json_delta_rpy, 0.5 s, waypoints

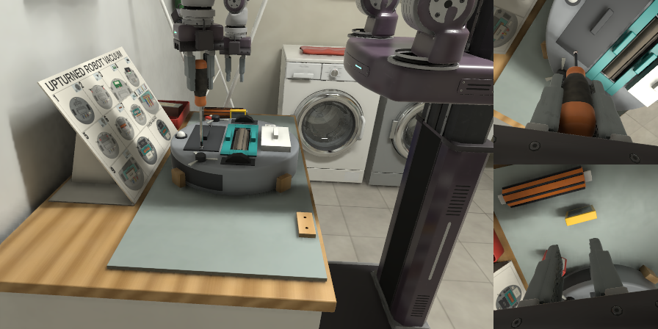R 460 -214 170, 0 0 -100, -100 1 0, 32. L 514 149 239, 0 0 -100, -88 -47 -1, 30. Base. Camera 386 914 436, 2 -89 -46, -100 -4 3

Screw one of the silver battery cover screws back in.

{"right": {"position": {"x": 0.3, "y": 0.1, "z": 0.0}, "rotation": {"roll": 0.0, "pitch": 0.0, "yaw": 0.1}}, "left": {"position": {"x": -2.3, "y": -0.1, "z": -2.0}, "rotation": {"roll": 0.0, "pitch": 0.5, "yaw": -67.6}, "grip": 0.22}}
